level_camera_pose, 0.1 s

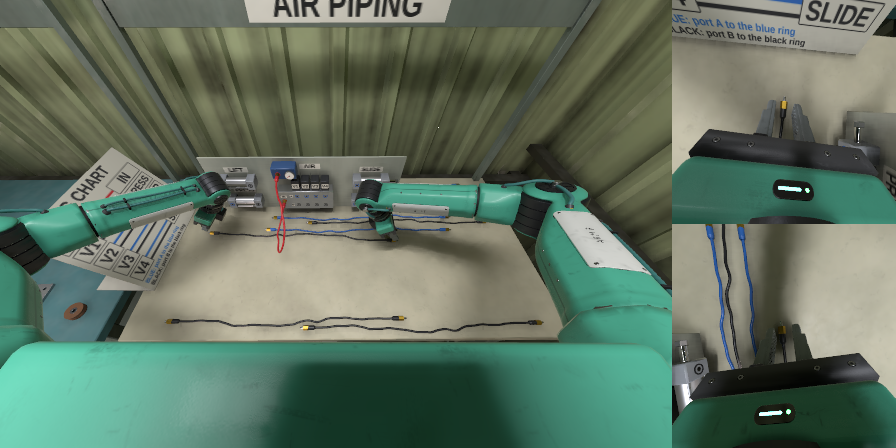R 198 629 430, 50 86 0, 0 0 -100, 24. L -445 624 465, -49 87 5, 11 0 99, 24. Base. Head 0 53. Camera 691, 0 80 60, 100 0 0
R550657358550586500500500400024 L389656366451587505511500599024 B500500500 E500500

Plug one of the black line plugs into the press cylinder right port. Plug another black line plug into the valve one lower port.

R549658358550586499499500400024 L389657366451587505511500599024
